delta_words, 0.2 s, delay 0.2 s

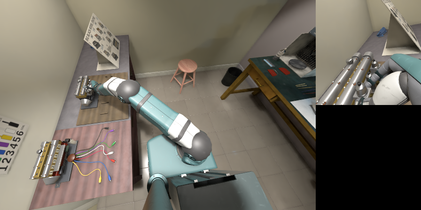R -544 668 525, -81 57 -11, -12 3 99, 10, tips 15 29 125, 15 65 126, 7 44 70. Base. Head -9 60. Camera 1709, 0 87 50, 100 0 0

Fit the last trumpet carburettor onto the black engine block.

R left 3 down 14 near 1 tipaway 1 close 10t500504499i500497499m500500500 B500500500
